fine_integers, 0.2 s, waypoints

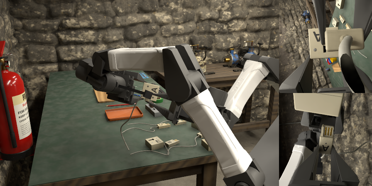R 420 206 1071, 77 53 34, 12 40 -91, 25. L 491 154 1071, 14 -92 -37, 1 37 -93, 54. Camera -67 871 1357, 59 -74 -31, -79 -62 -3
42008,20631,107124,-10197,7177,-6134,2455,49091,15371,107079,-1135,24992,-16950,5420

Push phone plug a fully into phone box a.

42018,20649,107073,-10206,7196,-6110,1453,49045,15450,107180,-1157,24929,-16963,4923
